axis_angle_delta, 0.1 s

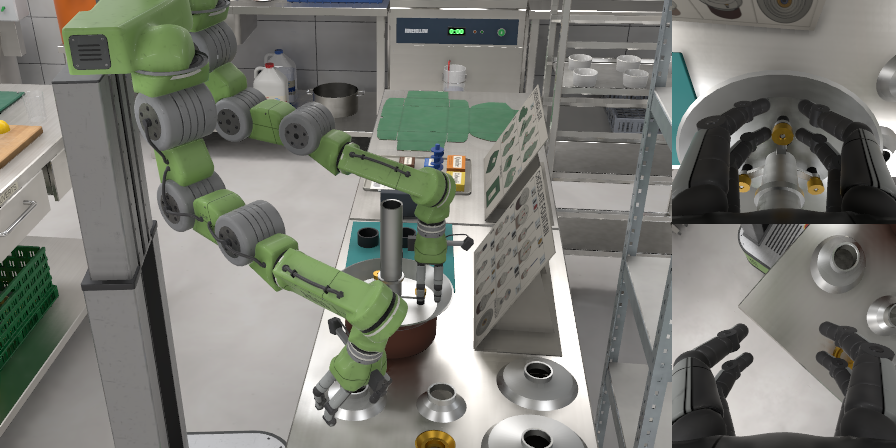R 378 -493 177, -19 28 -94, 82 58 1, 75, tips 18 -45 147, 18 45 147, -18 45 146, -18 -45 147. L 567 -78 125, 0 0 -100, -12 -99 0, 28, tips 19 22 146, 18 -23 147, -18 -22 147, -18 22 147. Base. Camera 368 -1615 1149, 0 87 -48, 100 -1 -3

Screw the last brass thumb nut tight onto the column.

right position: 0.0 0.0 0.0; gripper: 7.5; thumb: 0.0 0.0 0.0; index: 0.0 0.0 0.0; middle: 0.0 0.0 0.0; ring: 0.0 0.0 0.0
left position: 0.0 0.5 0.0; rotation: 0.00 0.00 1.00 14.0; gripper: 2.8; thumb: 0.0 0.1 0.0; index: 0.0 0.0 0.0; middle: 0.0 0.0 0.0; ring: 0.0 0.0 0.0
base: 0.0 0.0 0.0
